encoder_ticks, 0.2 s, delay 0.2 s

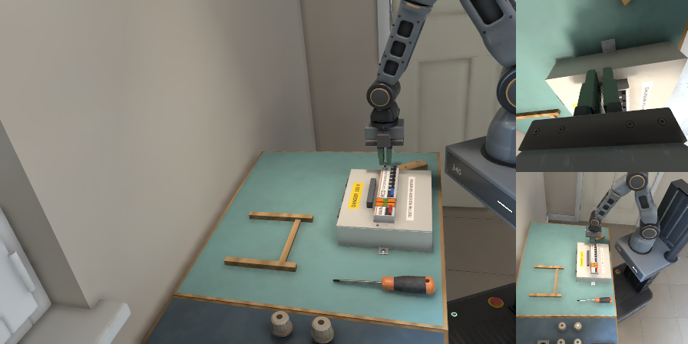R joints 41 23 136 -1 20 79, 291 -202 93, 0 0 -100, -87 49 0, 8. Torso joints 547. Base. Camera 755 797 703, -10 -87 -49, -97 20 -16
2515,2314,3601,2040,2279,2949,8,547,0,0,2048

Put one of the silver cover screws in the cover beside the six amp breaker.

2517,2325,3601,2042,2267,2943,6,547,0,0,2048
